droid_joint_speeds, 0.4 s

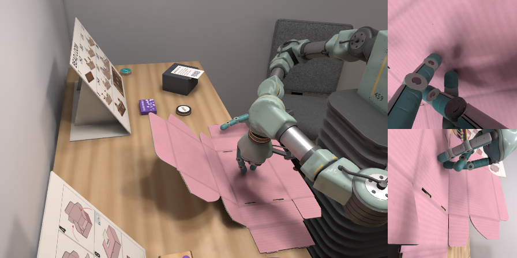R joints 21 65 -53 127 7 -1 89, 429 -136 45, 57 81 -14, 60 -30 74, 142, tips 0 -109 127, 95 55 129, -95 55 129. L joints 74 19 -73 92 -132 108 124, 499 -2 23, -3 -26 -97, 4 96 -26, 28, tips 0 -34 130, 21 -12 157, -7 -6 152. Torso joints 263. Base. Camera 850 680 675, -21 -79 -57, -97 23 4

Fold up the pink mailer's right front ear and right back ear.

[0.51, 0.06, -0.26, -0.06, 0.62, -0.03, 0.50, 0.00, 0.000, 0.000, 0.000, 0.000, 0.000, 0.000, 0.000, 0.000, 0.000, 0.00, 0.00, 0.00, 0.01, 0.00, 0.00, 0.00, 0.82, 0.000, 0.000, 0.000, -0.013, -0.005, -0.004, -0.018, -0.004, 0.006, 0.000, 0.000, 0.000, 0.000]
